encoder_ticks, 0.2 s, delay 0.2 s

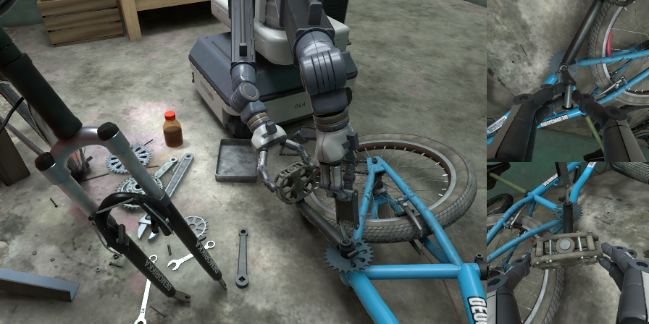R joints -65 73 274 61 -32 26, 295 643 207, -13 86 -50, 98 5 -17, 97, tips 0 -59 145, 12 55 147, -12 56 147. L joints 64 92 234 -17 -82 -38, 295 826 325, -18 28 -94, -90 -43 4, 7, tips 0 13 145, 12 -11 147, -12 -11 146. Torso joints 25. Camera 681 1176 821, -32 -68 -66, -90 43 0
1304,2876,274,2744,1678,2349,97,0,-59,145,12,55,147,-12,56,147,2774,3093,234,1858,1119,1615,7,0,13,145,12,-11,147,-12,-11,146,25

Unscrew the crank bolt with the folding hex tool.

1303,2877,275,2746,1679,2349,82,0,-22,143,12,22,144,-12,22,145,2769,3090,223,1855,1121,2101,0,0,0,140,12,-2,143,-12,-1,143,25
